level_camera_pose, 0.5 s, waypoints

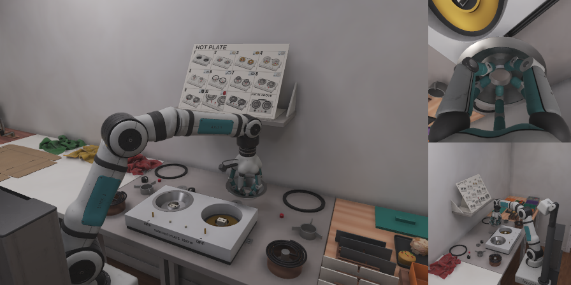R 116 513 938, 2 99 10, 47 -10 88, 41, tips 0 -26 146, 27 -9 146, 18 24 146, -17 23 147, -25 -9 147. Base. Camera 609, 0 33 94, 100 1 0
R529628485502599510547490588041t500500500i500500500m500500500r500500500l500500500 B500500500

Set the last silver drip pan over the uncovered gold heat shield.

R508627462500600500546499589026t500504498i493504497m495493497r506492496l508504496
